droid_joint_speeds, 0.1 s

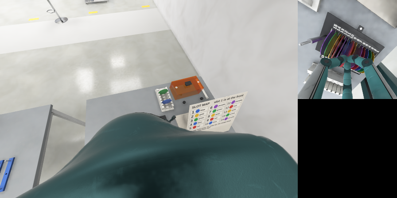R joints 76 -24 122 39 -85 109, 197 -159 929, 3 0 -100, -100 5 -3, 0, tips 0 -9 152, 6 4 152, -6 4 152. Torso joints 845. Base. Camera 91 -17 1720, 44 -13 -89, -28 -96 0

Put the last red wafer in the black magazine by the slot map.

[0.01, 0.01, -0.01, 0.00, -0.01, -0.01, 1.00, 0.000, 0.000, 0.000, 0.000, 0.000, 0.000, 0.000, 0.000, 0.000, 0.000, 0.000, 0.000, 0.00]
